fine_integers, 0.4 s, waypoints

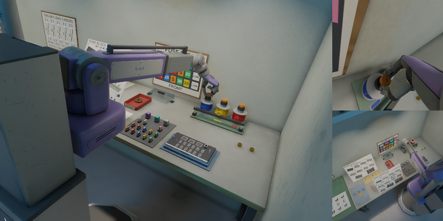R 767 -222 134, 1 0 -100, 55 -83 0, 23, tips 15 25 122, 24 64 123, 6 64 123, -8 28 64, -17 31 56. Base. Camera -396 -541 656, 77 40 -49, 50 -86 10
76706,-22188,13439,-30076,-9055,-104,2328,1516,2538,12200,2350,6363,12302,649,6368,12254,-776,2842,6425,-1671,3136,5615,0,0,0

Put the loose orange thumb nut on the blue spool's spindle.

76662,-22187,13267,-30096,-9007,-33,2576,1517,2441,12195,2314,6467,12307,629,6479,12256,-796,2855,6354,-1596,3104,5768,-5,7,3
